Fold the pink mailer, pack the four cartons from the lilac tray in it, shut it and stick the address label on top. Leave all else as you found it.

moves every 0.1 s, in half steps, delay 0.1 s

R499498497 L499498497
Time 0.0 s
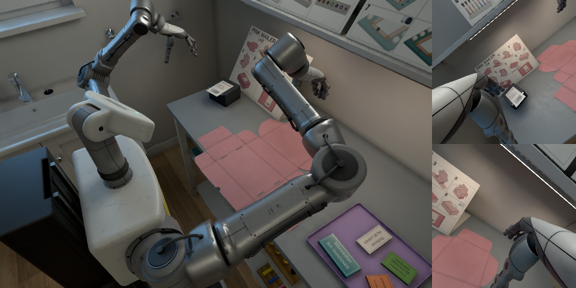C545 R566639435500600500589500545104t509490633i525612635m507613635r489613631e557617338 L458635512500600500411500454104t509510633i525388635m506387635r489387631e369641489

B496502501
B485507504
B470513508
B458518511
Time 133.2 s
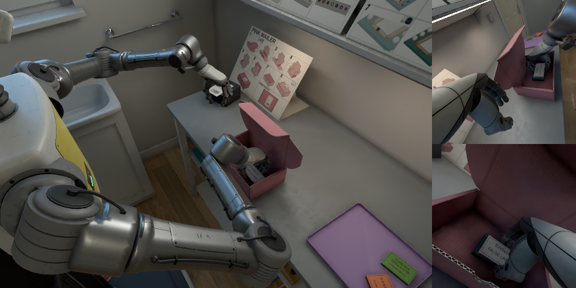C545 R523701411502600501586498551046t513517634i525578636m507579635r489579632e515645309 L493664471497600492403500526033t515474634i525425635m507425636r489425631e383626490

Rt500500499i500501500m500502500r500502500
Rt500499500i500501500r500502500
Rt499496500i500506500m500505500r500505500
Rt499494500i500510500m500507500r500508500
Rt499496500i500508500
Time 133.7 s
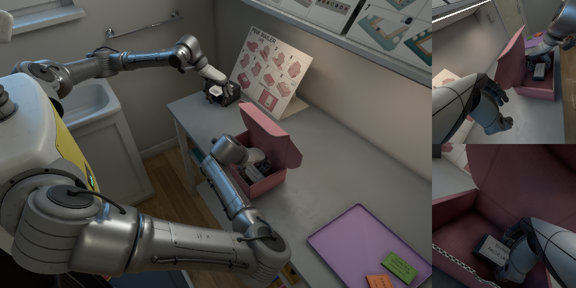C545 R523701411502600501586498550055t513514634i525585636m507584635r489585632e515645309 L493664471497600492403500526033t515474634i525425635m507425636r489425631e383626490

Rt500499500m500504500
Rt500502500i500500499
hold
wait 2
R499474497
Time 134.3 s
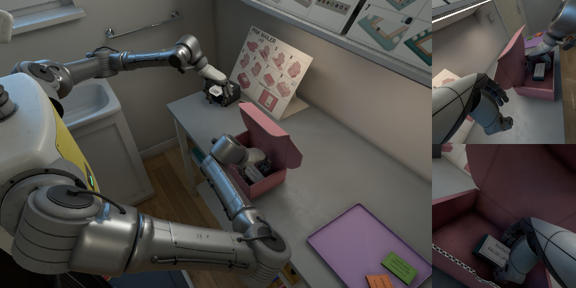C545 R523701411502600501586498550059t513514634i525588635m507588635r489589632e515645309 L493664471497600492403500526033t515474634i525425635m507425636r489425631e383626490

R499430497
R504402491t500498500i500502500m500502500r500502500e529454499
R512400477
R526422452
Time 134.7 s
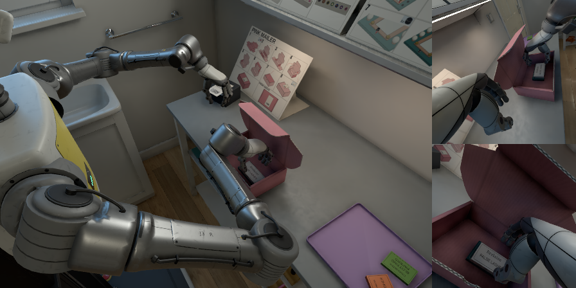C545 R524684409502600502586497550061t512513634i525589635m507590635r489590632e520637307 L493664471497600492403500526033t515474634i525425635m507425636r489425631e383626490

R540456423
R549484405e514470406
R553496401
R556498404500498500500
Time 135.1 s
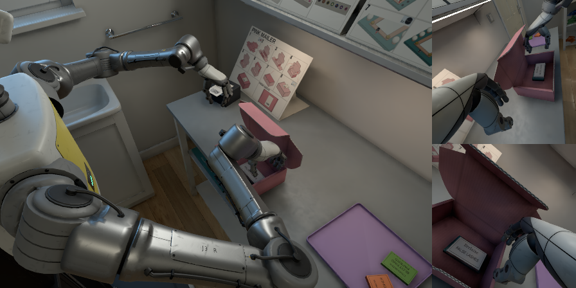C545 R534679392502600502586497550062t512512634i525590635m507590635r489590632e523631289 L493664471497600492403500526033t515474634i525425635m507425636r489425631e383626490

R558500405
R564502409500496500500e493462411
R569506414e492458419
R574508418500496500500
